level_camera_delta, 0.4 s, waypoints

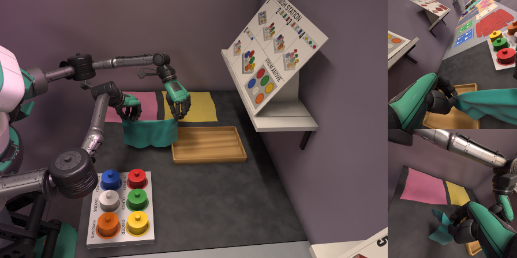R -185 756 954, 3 100 7, 46 -7 89, 0, tips 17 47 120, 21 60 126, 4 60 126, -13 54 122, -28 55 109. L 2 753 980, 9 99 -10, -61 13 78, 0, tips 16 -45 122, 21 -57 126, 4 -54 124, -12 -51 122, -28 -53 109. Base. Camera 1694, 6 64 77, 100 -10 0

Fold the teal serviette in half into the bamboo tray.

R501500499500500500500t501508496i499488496m501494497r500500500l500500500 L502500500500499499501t501487495i499512496m500504498r500499500l500499500
